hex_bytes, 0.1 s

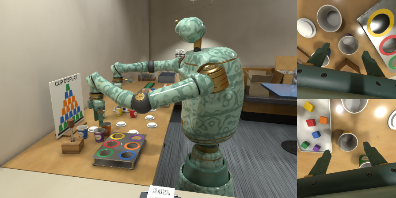R -205 403 1389, -1 100 0, 10 0 -99, 78. L -258 410 1017, 0 100 1, 47 1 -88, 78. Base. Camera 518, 0 28 96, 100 1 0

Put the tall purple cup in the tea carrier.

8008008008008008004A77F58148678008008004A7800800800
